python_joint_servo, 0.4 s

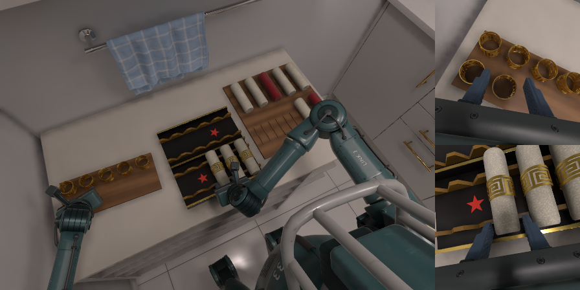R joints 92 6 -112 116 -130 85 119, 400 23 44, 57 -1 -82, -2 -100 -1, 48. L joints 64 76 -74 98 57 -50 -138, 553 457 79, 63 11 -77, 17 -99 -1, 55. Torso joints 322. Base. Camera 168 171 893, 40 -20 -90, -44 -90 0
right.servo_j([1.611, 0.108, -1.954, 2.019, -2.265, 1.476, 2.084])
right.gripper.move(0.048)
left.servo_j([1.122, 1.322, -1.285, 1.704, 0.987, -0.868, -2.406])
left.gripper.move(0.055)
torso.move(0.322)
base.move(0.000, 0.000, 0.000)

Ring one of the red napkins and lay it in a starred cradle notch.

right.servo_j([1.688, 0.180, -1.875, 2.092, -2.177, 1.509, 2.034])
right.gripper.move(0.054)
left.servo_j([1.122, 1.321, -1.285, 1.705, 0.987, -0.870, -2.405])
